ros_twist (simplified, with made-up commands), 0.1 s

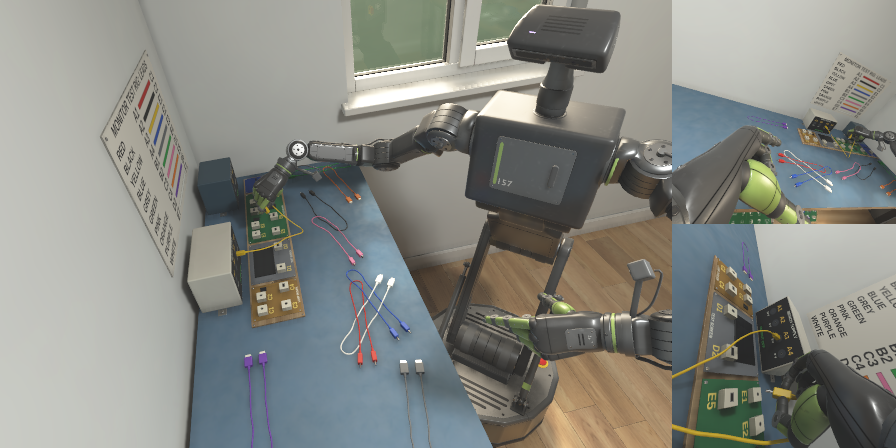R 290 -718 100, 30 -39 -87, 95 18 25, 1, tips 18 34 106, 20 56 109, 7 45 63, -10 43 56, -22 42 51. L 448 81 288, -49 -71 -50, -82 57 0, 72, tips 15 12 123, 15 -106 124, 6 -43 75, -10 -40 66, -22 -39 60. Base. Camera 976 112 898, -60 -47 -65, -56 83 -9

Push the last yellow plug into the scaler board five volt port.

right_twist: {linear: {x: 0.075, y: -0.035, z: -0.022}, angular: {x: -0.77, y: -0.03, z: 0.96}}
right_gripper: {position: 0.000}
right_thumb: {thumb_x: 0.000, thumb_y: 0.000, thumb_z: 0.000}
right_index: {index_x: 0.000, index_y: 0.000, index_z: 0.000}
right_middle: {middle_x: 0.000, middle_y: 0.000, middle_z: 0.000}
right_ring: {ring_x: 0.000, ring_y: 0.000, ring_z: 0.000}
right_little: {little_x: 0.000, little_y: 0.000, little_z: 0.000}
left_twist: {linear: {x: 0.000, y: 0.000, z: 0.000}, angular: {x: 0.00, y: 0.00, z: 0.00}}
left_gripper: {position: 0.072}
left_thumb: {thumb_x: 0.000, thumb_y: 0.000, thumb_z: 0.000}
left_index: {index_x: 0.000, index_y: 0.000, index_z: 0.000}
left_middle: {middle_x: 0.000, middle_y: 0.000, middle_z: 0.000}
left_ring: {ring_x: 0.000, ring_y: 0.000, ring_z: 0.000}
left_little: {little_x: 0.000, little_y: 0.000, little_z: 0.000}
cmd_vel: {linear: {x: 0.000, y: 0.000}, angular: {z: 0.00}}
